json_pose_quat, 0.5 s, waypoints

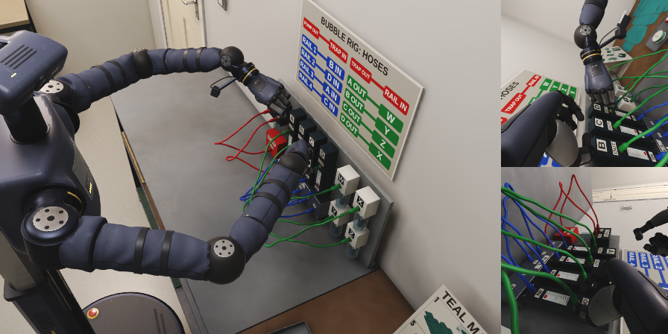R 723 -24 251, 73 9 -68, -12 99 0, 10, tips 16 29 124, 16 64 125, 7 43 71, -10 40 63, -22 40 57. L 681 105 348, 56 -22 -80, -12 93 -34, 11, tips 18 -28 107, 17 -66 108, 7 -43 74, -10 -40 66, -22 -39 59. Base. Camera 273 -830 1157, 22 67 -71, 95 -31 0
{"right": {"position": [0.723, -0.024, 0.251], "rotation": [0.399, -0.057, 0.915, 0.025], "gripper": 0.010, "thumb": [0.016, 0.029, 0.124], "index": [0.016, 0.064, 0.125], "middle": [0.007, 0.043, 0.071], "ring": [-0.010, 0.040, 0.063], "little": [-0.022, 0.040, 0.057]}, "left": {"position": [0.681, 0.105, 0.348], "rotation": [0.280, -0.106, 0.942, -0.148], "gripper": 0.011, "thumb": [0.018, -0.028, 0.107], "index": [0.017, -0.066, 0.108], "middle": [0.007, -0.043, 0.074], "ring": [-0.010, -0.040, 0.066], "little": [-0.022, -0.039, 0.059]}, "base": [0.000, 0.000, 0.000]}

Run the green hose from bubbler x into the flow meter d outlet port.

{"right": {"position": [0.722, -0.024, 0.252], "rotation": [0.398, -0.057, 0.915, 0.025], "gripper": 0.011, "index": [0.015, 0.064, 0.125], "middle": [0.007, 0.043, 0.074], "ring": [-0.010, 0.040, 0.066], "little": [-0.021, 0.039, 0.060]}, "left": {"position": [0.681, 0.105, 0.347], "rotation": [0.280, -0.106, 0.943, -0.148], "gripper": 0.012, "thumb": [0.018, -0.027, 0.107], "index": [0.018, -0.066, 0.108], "middle": [0.007, -0.044, 0.074], "ring": [-0.010, -0.040, 0.065], "little": [-0.021, -0.039, 0.059]}, "base": [0.000, 0.000, 0.001]}
